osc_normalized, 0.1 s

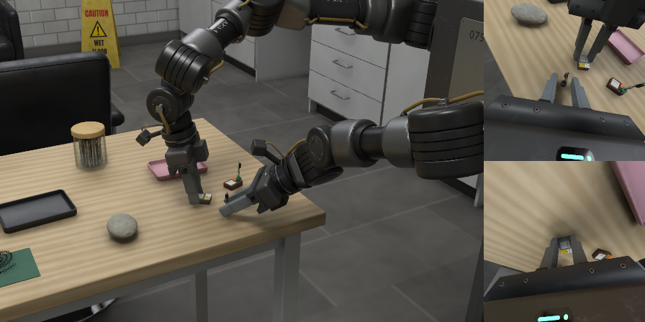R 613 -296 16, -17 12 -98, -59 -81 0, 24. L 579 -213 22, 60 -56 -57, -68 -73 0, 26. Camera 1053 699 620, -43 -79 -44, -88 48 1

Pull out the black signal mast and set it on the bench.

[0.000, 0.000, 0.000, 0.000, 0.000, 0.000, 0.72, 0.000, 0.000, 0.000, 0.000, 0.000, 0.000, 0.28]
